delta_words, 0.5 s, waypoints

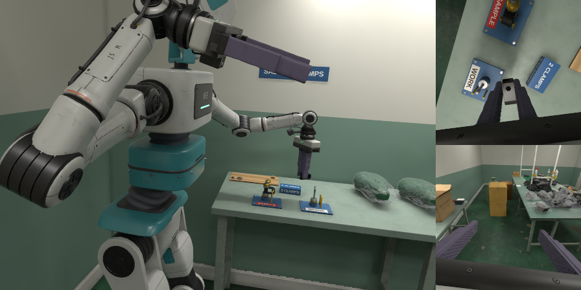R 130 -18 493, 93 29 -21, -25 11 -96, 128. L 404 415 1309, -1 100 0, -37 0 93, 23. Base. Camera 1285, 1 22 97, 100 -5 0

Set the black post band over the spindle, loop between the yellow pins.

R right 0 tipaway 0 L right 42 up 1 near 65 cw 31 close 23 B500500500
